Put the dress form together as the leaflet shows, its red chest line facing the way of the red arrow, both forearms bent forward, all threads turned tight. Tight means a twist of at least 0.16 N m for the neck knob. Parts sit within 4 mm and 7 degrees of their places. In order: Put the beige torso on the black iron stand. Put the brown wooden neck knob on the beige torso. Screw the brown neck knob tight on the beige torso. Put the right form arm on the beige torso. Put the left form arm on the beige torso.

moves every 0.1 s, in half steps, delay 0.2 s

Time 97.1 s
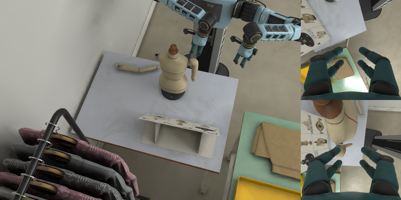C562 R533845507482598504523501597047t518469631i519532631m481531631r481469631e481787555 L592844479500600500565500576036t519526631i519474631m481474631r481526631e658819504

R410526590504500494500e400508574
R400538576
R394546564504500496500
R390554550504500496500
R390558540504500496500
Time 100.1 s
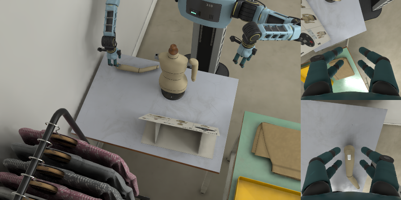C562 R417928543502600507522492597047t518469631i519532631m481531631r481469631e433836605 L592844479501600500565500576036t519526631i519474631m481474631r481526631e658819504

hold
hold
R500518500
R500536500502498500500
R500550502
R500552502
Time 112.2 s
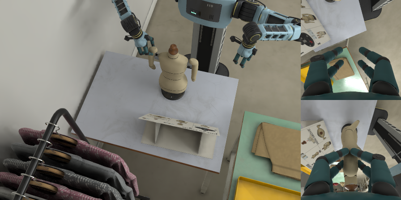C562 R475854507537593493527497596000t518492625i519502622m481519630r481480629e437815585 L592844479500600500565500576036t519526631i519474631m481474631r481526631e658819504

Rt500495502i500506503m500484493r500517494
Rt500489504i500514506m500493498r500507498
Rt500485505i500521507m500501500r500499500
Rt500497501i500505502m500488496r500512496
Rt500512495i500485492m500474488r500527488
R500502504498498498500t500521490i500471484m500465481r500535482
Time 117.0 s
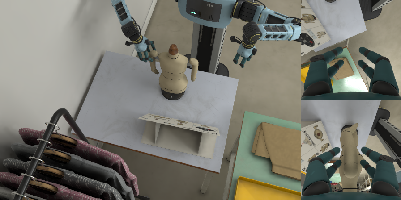C562 R475865508539592493525497597048t518468631i519532631m481532631r481468631e436819587 L592844479500600500565500576036t519526631i519474631m481474631r481526631e658819504

R488414506
R488402506
R486402504
R486410502
R486422500
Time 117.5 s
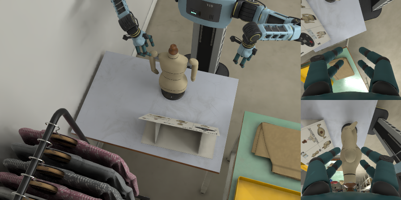C562 R473849509539592492525498597046t518469631i519531631m481531631r481469631e437814586 L592844479500600500565500576036t519526631i519474631m481474631r481526631e658819504

R490440500
R496466500
R498486502
hold
hold
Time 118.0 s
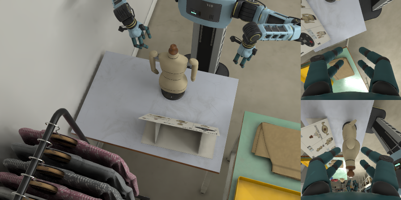C562 R471835508539592493525497597046t518469631i519531631m481531631r481469631e439810584 L592844479500600500565500576036t519526631i519474631m481474631r481526631e658819504

hold
hold
hold
hold
hold
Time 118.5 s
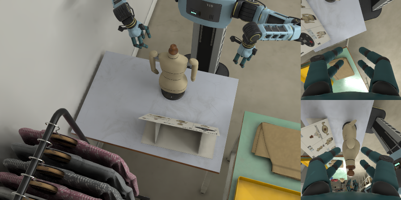C562 R470835508539592492525497597046t518469631i519531631m481531631r481469631e439810584 L592844479500600500565500576036t519526631i519474631m481474631r481526631e658819504

hold
hold
hold
hold
hold
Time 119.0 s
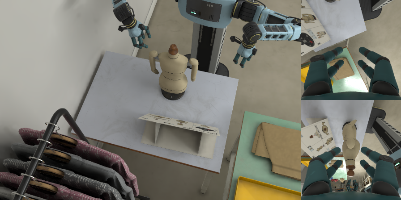C562 R470835508539592493525497597046t518469631i519531631m481531631r481469631e439810584 L592844479500600500565500576036t519526631i519474631m481474631r481526631e658819504

done
